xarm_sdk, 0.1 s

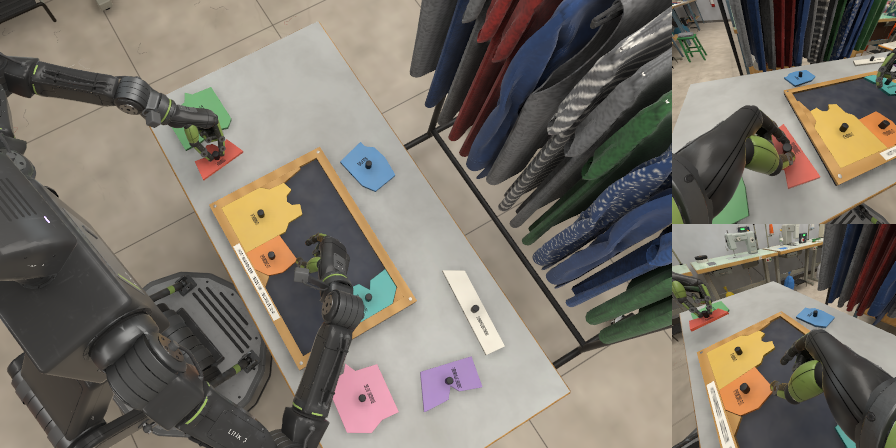R 399 -170 89, -24 59 -77, 92 39 1, 17, tips 15 24 125, 15 69 126, 7 43 74, -10 40 66, -22 39 60. L 401 152 83, -15 -57 -81, -97 25 0, 4, tips 15 -33 125, 16 -59 126, 7 -44 66, -10 -42 58, -22 -41 53. Base. Camera 212 -477 1336, 21 24 -95, 74 -67 0
right.set_servo_cartesian([398.9, -169.9, 88.7, 179.4, -39.9, 113.3])
right.set_gripper_position(150)
right.move_thumb(15.4, 24.1, 124.9)
right.move_index(15.4, 68.8, 125.5)
right.move_middle(6.7, 43.2, 74.0)
right.move_ring(-9.8, 40.2, 65.7)
right.move_little(-21.6, 38.8, 59.7)
left.set_servo_cartesian([400.9, 152.3, 82.8, 179.8, -35.8, -104.2])
left.set_gripper_position(32)
left.move_thumb(14.9, -32.8, 124.6)
left.move_index(15.6, -58.9, 126.2)
left.move_middle(6.8, -44.0, 65.8)
left.move_ring(-9.8, -41.7, 58.4)
left.move_little(-21.6, -41.1, 52.9)
base.move(0.0, 0.0, 0.0)

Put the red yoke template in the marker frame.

right.set_servo_cartesian([409.6, -182.3, 91.7, 179.5, -39.9, 103.8])
right.set_gripper_position(153)
right.move_thumb(15.6, 24.2, 124.9)
right.move_index(15.3, 69.0, 125.5)
right.move_middle(6.6, 43.3, 73.8)
right.move_ring(-9.9, 39.7, 64.9)
right.move_little(-21.3, 38.8, 59.4)
left.set_servo_cartesian([413.5, 129.3, 88.9, 179.7, -35.8, -95.1])
left.set_gripper_position(0)
left.move_thumb(15.9, -40.7, 122.4)
left.move_index(16.8, -50.8, 123.9)
left.move_middle(6.7, -43.9, 65.6)
left.move_ring(-10.0, -41.1, 59.0)
left.move_little(-20.5, -40.4, 52.9)
base.move(0.0, -0.1, 0.0)
